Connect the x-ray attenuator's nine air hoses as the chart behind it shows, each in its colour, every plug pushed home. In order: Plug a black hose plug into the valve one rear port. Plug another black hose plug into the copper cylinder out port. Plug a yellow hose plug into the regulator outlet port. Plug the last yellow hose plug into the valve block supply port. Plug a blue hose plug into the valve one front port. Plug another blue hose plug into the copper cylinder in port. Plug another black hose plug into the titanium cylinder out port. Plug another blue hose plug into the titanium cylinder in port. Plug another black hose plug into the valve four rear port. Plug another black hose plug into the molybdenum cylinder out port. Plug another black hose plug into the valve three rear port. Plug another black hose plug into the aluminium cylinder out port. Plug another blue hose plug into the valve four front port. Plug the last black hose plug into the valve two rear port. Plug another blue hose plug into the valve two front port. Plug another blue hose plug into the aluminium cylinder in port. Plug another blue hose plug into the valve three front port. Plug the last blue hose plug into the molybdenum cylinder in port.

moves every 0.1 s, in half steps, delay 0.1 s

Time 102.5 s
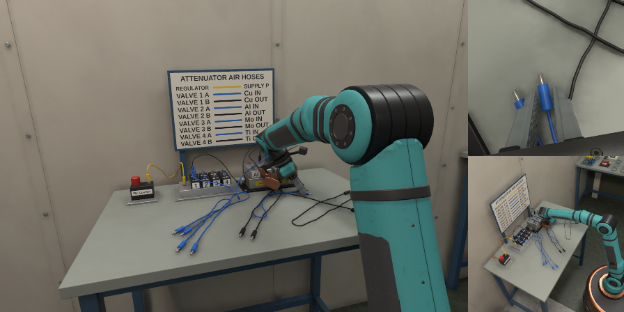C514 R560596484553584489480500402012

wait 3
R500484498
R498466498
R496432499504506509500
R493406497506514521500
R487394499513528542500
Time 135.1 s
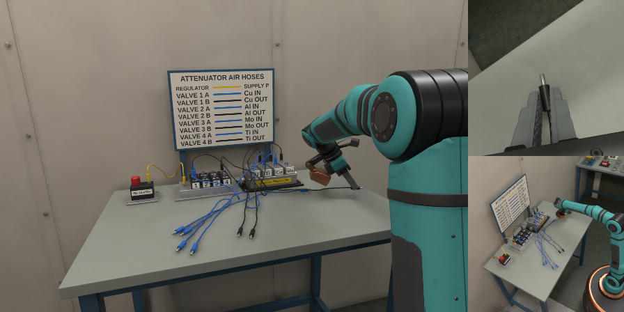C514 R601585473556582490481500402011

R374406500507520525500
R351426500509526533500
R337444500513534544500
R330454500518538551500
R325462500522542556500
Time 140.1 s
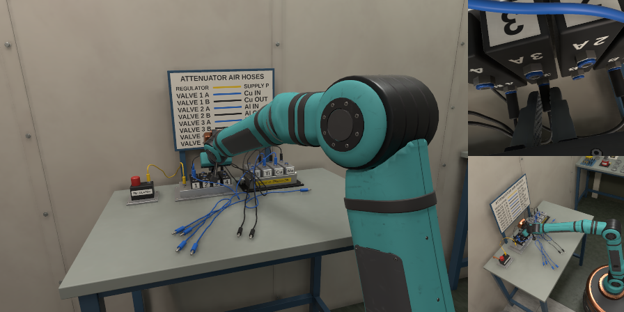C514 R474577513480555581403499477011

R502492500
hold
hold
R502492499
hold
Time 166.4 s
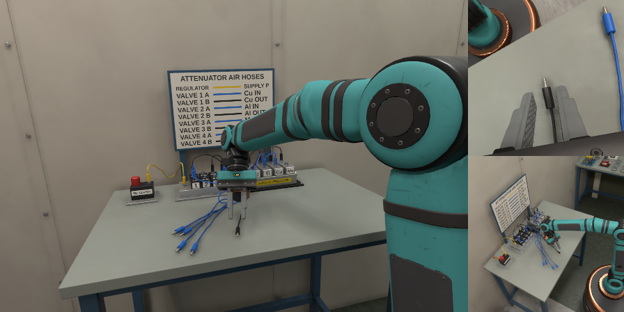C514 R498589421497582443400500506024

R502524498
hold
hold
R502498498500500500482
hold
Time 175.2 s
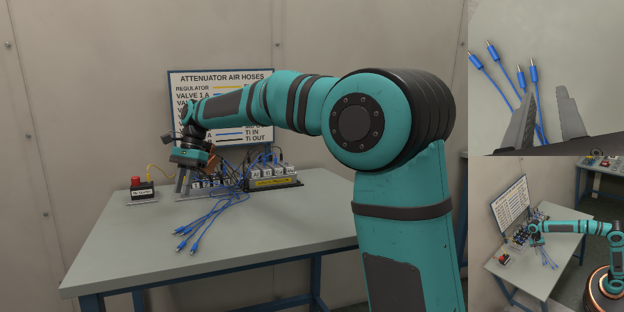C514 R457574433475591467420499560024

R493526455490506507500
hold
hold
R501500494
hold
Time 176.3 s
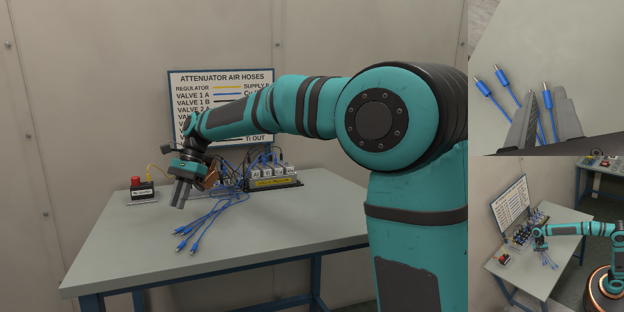C514 R455579425469587462422500563020

R494576479484498513500
R497572487489498509500
R499556493
R500538497
R508520507
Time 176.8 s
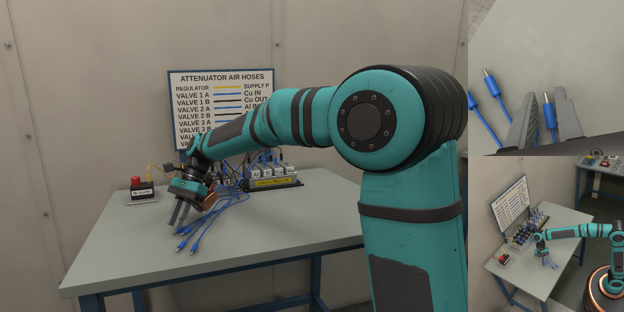C514 R453592421464581454421500562020

R514508514
R519502521
R520500522
R515500516
hold
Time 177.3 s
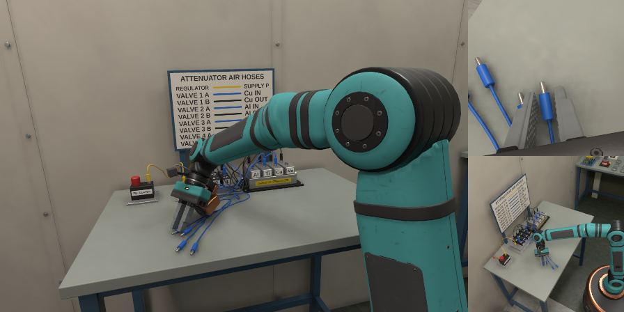C514 R455595424464581454421500562020

hold
R503498500
hold
R503496500500500500480
hold
hold
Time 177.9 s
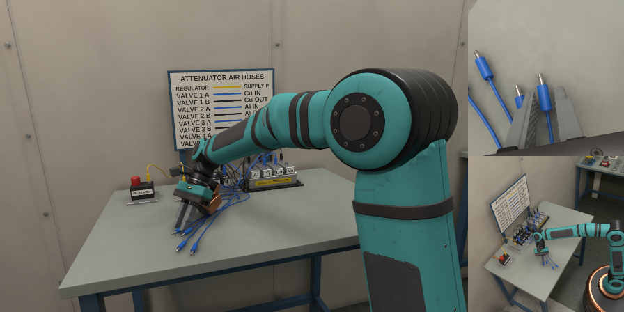C514 R456596425464581454421500562019

hold
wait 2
R500484497
R502464499
R503428500505496496500
R506398508513492490500
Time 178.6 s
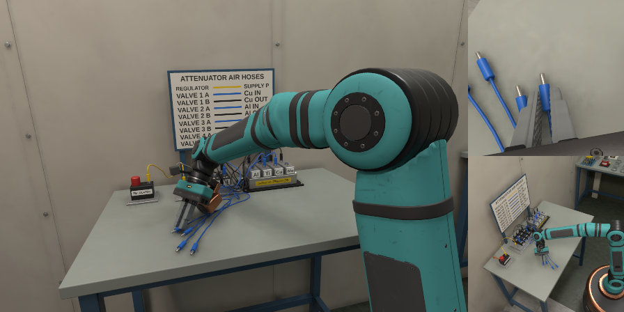C514 R456594425464581454421500562011

R512380529531482478500
R519380554548474468500
R525400578563466461500
R529422594573462458500
R533444604579460461500
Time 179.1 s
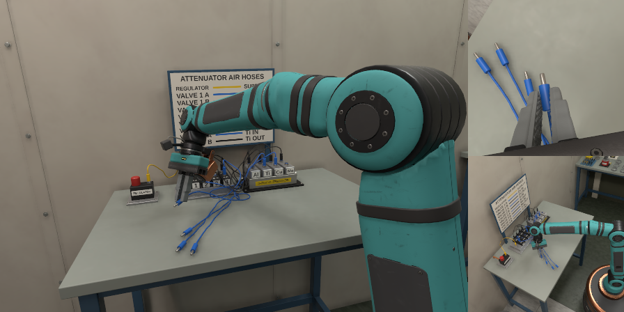C514 R458574432481593469415500552011

R534458609583460464500
R534470614587458468500
R533478616587458471500
R532486620589458475500
R527494621591458482500
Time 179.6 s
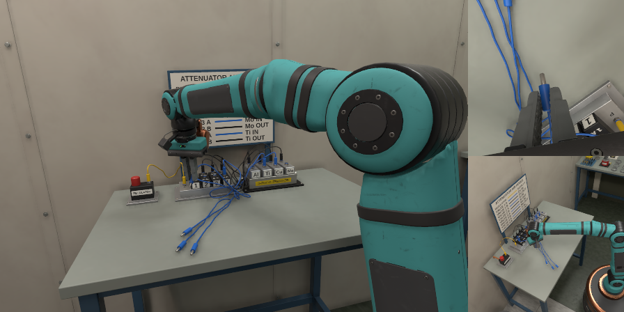C514 R464567452506598520404500528011

R523504626591458487500
R517512629590460492500
R508522632576464495500
R500526630560472498500
R497526618538480499500
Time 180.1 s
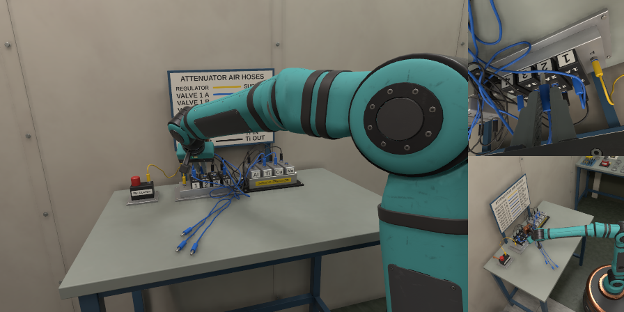C514 R469567477503571571400501503011

R497522602
R497516576
R500508552
R500502528
hold
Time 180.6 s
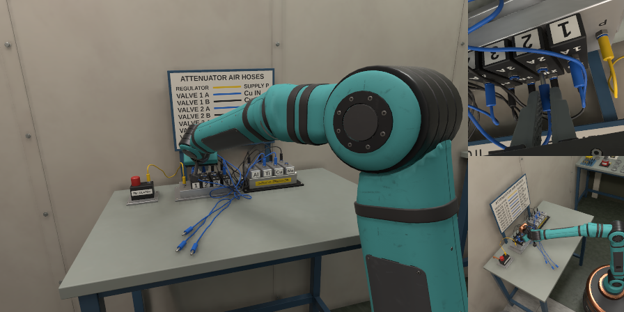C514 R468572496496558581400502494011

hold
hold
hold
hold
R502500500
R502504500
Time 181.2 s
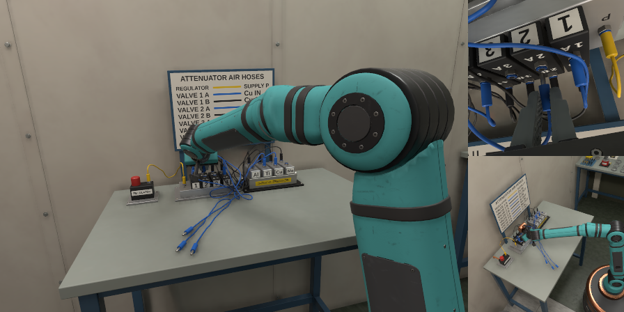C514 R468572498496558581400502494011

R502508500
R502514498
R502518498
R502524498
R502532500
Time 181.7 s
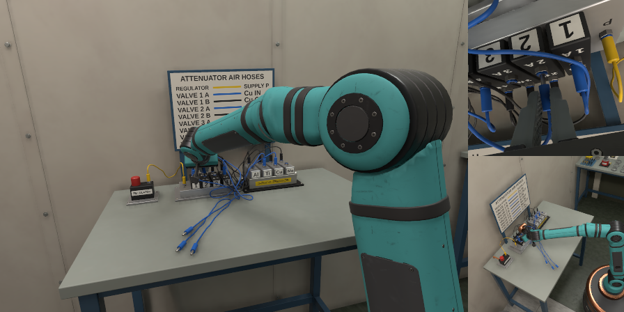C514 R467574498496558581400501494011

R502538498
R502532498
R502528500
R502508500
R502496500
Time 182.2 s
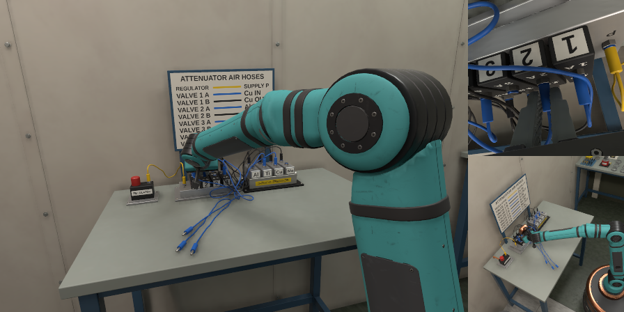C514 R467577498496556583400501494011

R502494500
hold
hold
hold
R502494498502500502513
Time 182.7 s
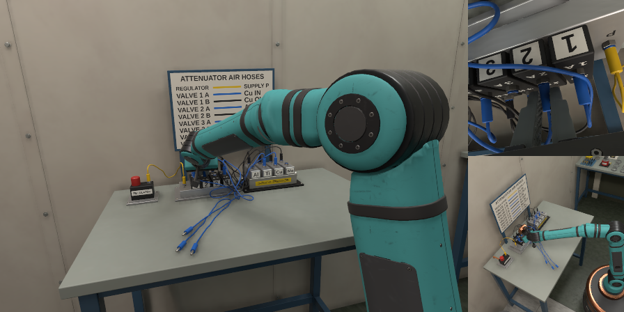C514 R467576498496558581400502494011

hold
R502494498
R502496498500500500500
R502496498
R503492488
R504484472
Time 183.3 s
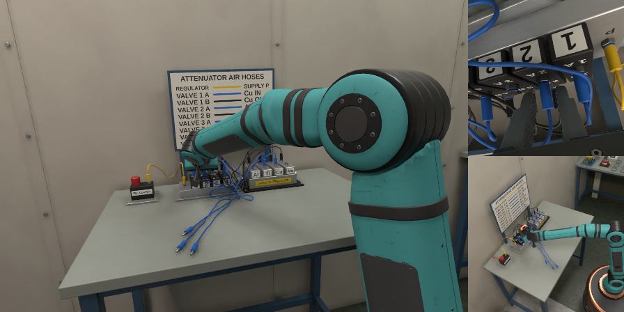C514 R467576498496558581400501494024

R503468442
R505456412496502500500
R505448386478510501500
R503450370458520500500
R500460374438530503500
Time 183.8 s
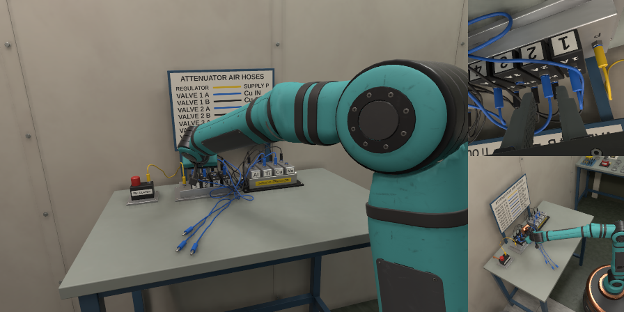C514 R468571487497560580400501495024

R496470380424534505500
R493478388416536510500
R490482390413536513500
R489486393414538519500
R487490393414538521500
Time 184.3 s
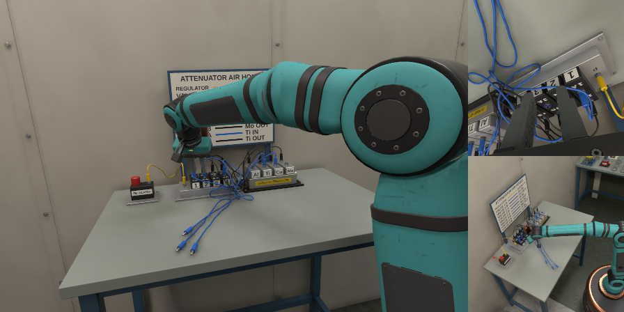C514 R468565465508589545401500517024

R488496394416538527500
R489500395417538530500
R488508394420538533500
R488514395427536533500
R489522399441530529500
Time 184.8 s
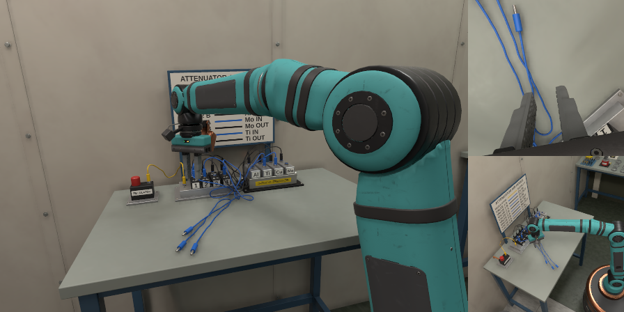C514 R465565445496600493409499542024

R492526410457522525500
R493528431472514516500
R496524451
R498516471
hold
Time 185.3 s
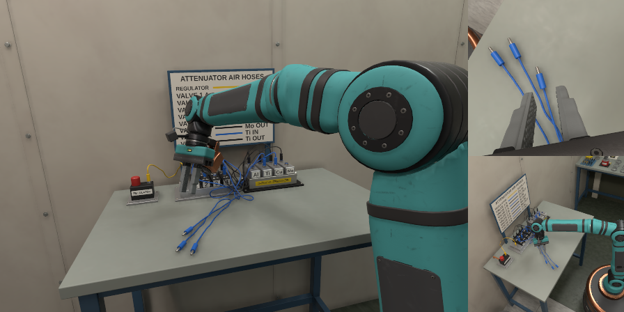C514 R463571429479592467416500554024

hold
hold
hold
R498504487498498501496
R492516474495498503500
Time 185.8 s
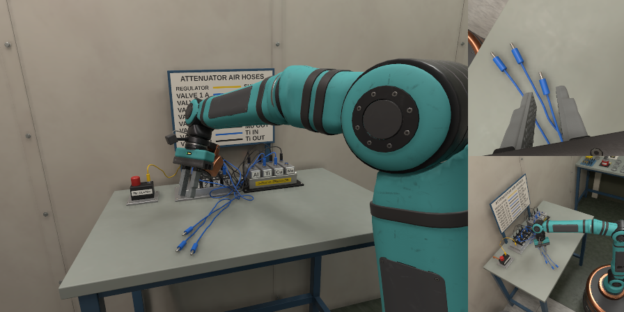C514 R463572427478591466416500555023

R488538456487492509500
R485562448478488514500
R486582452473486517500
R491590463474486516500
R497586479481490511500
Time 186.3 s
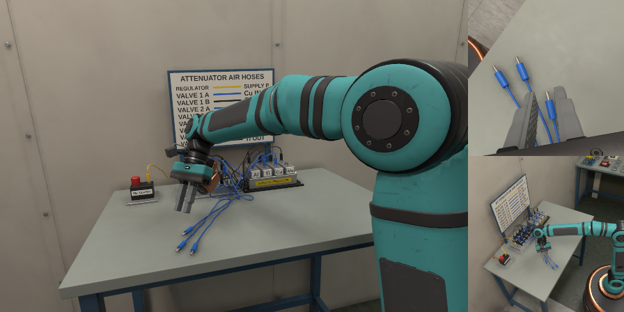C514 R460582419474585455413500550020

R500574488488494507500
R502554495
R504538498
R505520506
R510510515
